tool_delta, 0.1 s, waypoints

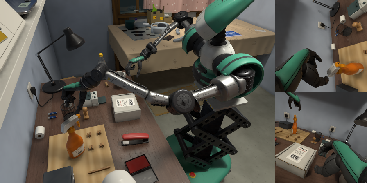R -26 635 1070, -15 86 -48, -93 -29 -23, 40, tips 15 19 125, 24 74 125, 6 75 126, -10 40 66, -21 39 60. L -278 532 621, -32 87 -39, 79 2 -61, 35, tips 15 -13 124, 15 -81 125, 6 -44 74, -10 -40 66, -21 -39 60. Base. Camera 821, 0 58 81, 100 0 0

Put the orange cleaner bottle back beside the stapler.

R500500500501501499499t500500500i500499500m500500500r500500500l501500500 L500500508500500500497t500497500i500503500m500500500l500500500 B500500500
